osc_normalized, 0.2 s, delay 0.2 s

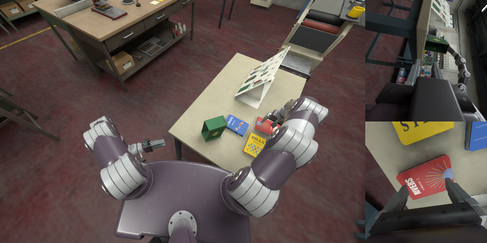R 496 -515 858, 10 -7 -99, 54 84 0, 94. L 320 166 810, 34 -94 0, 0 0 100, 31. Base. Camera 10 7 1627, 51 5 -86, 10 -99 0

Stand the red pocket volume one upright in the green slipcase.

[0.021, 0.008, -0.066, -0.013, -0.014, -0.014, -1.00, 0.000, 0.000, 0.000, 0.000, 0.000, 0.000, 0.33, 0.000, 0.000, 0.000]
